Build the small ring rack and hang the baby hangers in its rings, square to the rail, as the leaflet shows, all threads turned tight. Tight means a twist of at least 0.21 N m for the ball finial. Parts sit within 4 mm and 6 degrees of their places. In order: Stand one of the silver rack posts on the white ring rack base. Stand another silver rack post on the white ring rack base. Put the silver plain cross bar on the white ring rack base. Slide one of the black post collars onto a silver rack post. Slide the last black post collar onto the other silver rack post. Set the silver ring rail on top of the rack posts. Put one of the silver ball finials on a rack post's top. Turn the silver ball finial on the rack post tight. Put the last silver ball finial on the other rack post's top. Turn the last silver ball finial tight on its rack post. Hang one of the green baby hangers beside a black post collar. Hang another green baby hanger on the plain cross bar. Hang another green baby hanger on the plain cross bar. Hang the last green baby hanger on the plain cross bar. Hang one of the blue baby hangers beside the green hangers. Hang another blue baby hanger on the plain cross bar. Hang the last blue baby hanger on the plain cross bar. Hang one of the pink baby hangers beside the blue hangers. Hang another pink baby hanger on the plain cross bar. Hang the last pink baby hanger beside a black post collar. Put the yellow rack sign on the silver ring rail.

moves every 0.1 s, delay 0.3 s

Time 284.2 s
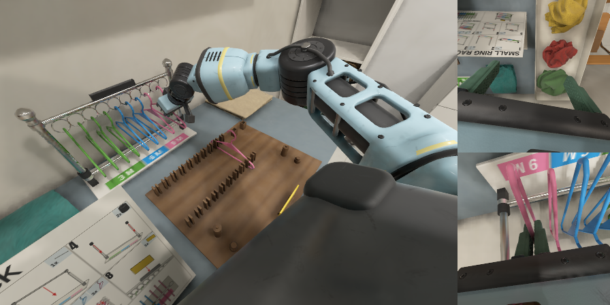C547 R442598392450577540436498423004e537538336 L384522200499600501420500440110e410495133 E463547

R497510503
R499506501
hold
R500500500
hold
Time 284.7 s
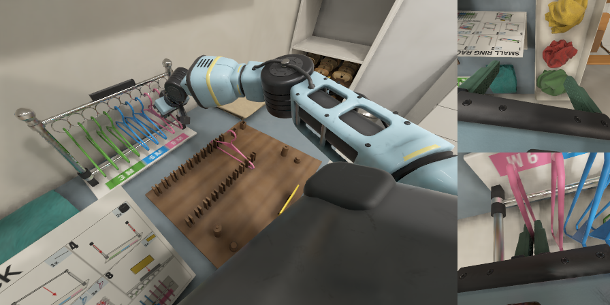C547 R439602395450577540436498423004e531543334 L384522200499600501420500440110e410495133 E463547

R500501500500500500517
hold
R500500500
hold
R501499499
R504494497
